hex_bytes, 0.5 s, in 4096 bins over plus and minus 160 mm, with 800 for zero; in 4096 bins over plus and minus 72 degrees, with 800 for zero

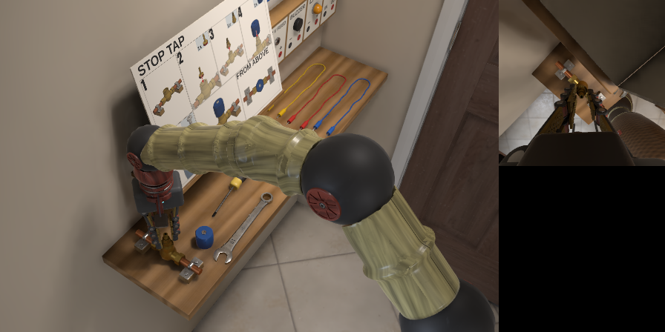R -154 945 658, 0 100 4, 97 -1 24, 23. Camera 1040, 2 74 67, 100 -3 0

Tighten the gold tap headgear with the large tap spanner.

7C38816E27FD8042A9BDB
